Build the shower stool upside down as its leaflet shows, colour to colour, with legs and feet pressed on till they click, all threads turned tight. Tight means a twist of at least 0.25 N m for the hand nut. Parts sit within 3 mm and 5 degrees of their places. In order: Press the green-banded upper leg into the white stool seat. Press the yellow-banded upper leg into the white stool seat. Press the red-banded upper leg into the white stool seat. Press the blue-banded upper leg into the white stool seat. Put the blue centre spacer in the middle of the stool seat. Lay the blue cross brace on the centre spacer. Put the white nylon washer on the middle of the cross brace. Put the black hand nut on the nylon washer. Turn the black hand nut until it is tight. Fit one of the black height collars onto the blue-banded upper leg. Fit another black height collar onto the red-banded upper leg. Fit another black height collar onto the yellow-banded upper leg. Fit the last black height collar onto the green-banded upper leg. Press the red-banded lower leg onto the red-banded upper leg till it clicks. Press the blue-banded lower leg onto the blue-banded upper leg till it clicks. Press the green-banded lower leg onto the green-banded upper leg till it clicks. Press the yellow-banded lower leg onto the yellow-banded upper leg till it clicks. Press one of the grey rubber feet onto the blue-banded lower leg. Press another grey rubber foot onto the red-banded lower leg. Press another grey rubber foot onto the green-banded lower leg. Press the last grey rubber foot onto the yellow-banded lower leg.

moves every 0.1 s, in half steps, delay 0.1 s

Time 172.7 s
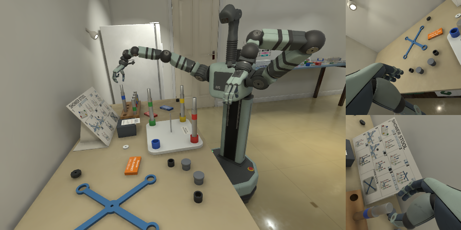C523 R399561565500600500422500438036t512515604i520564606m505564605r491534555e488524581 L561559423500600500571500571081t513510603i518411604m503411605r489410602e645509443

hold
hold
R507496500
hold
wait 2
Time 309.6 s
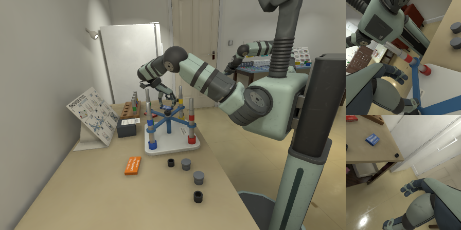C523 R588576553500600500451500587064t512500605i520577605m505577606r491534555e663515518 L490576458500600500401500512043t513488604i520432606m505432606r492466556e505516409

L504474416499462498500
L504480416499462498500t500501500
L504506418500464500500
L505536420500466500500
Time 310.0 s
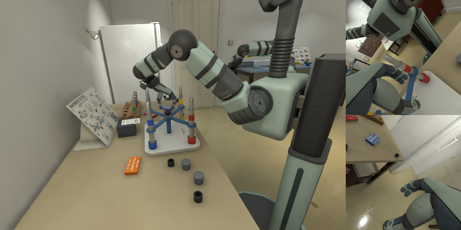C523 R588576553500600500451500587064t512500605i520577605m505577606r491534555e663515518 L491572441500600501401500485046t512490604i520432605m505431605r492466556e510505393

L504564426500468500500
L504582433500470500500
L501588437498472501500e496504512
L503588436497472499500
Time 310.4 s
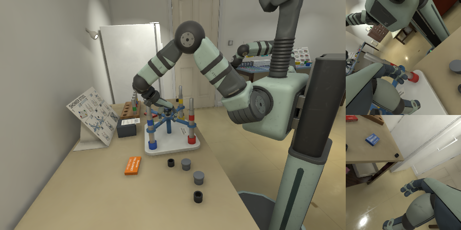C523 R588576553500600500451500587064t512500605i520577605m505577606r491534555e663515518 L491586427500600501407501463046t512490604i520432605m505431605r492466556e516500391

L505588435500472500500
L504588437500474500500
L502588446498476501500
L502586456498480501500
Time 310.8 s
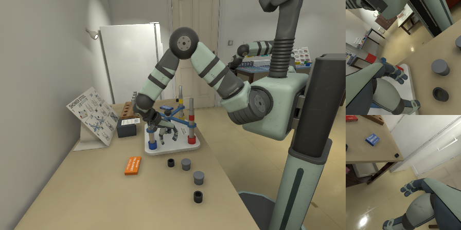C523 R588576553500600500451500587064t512500605i520577605m505577606r491534555e663515518 L492605414501600500416501445046t512490604i520432605m505431605r492466556e511504392

L503572472500488500500
L503552486
L502528496
hold
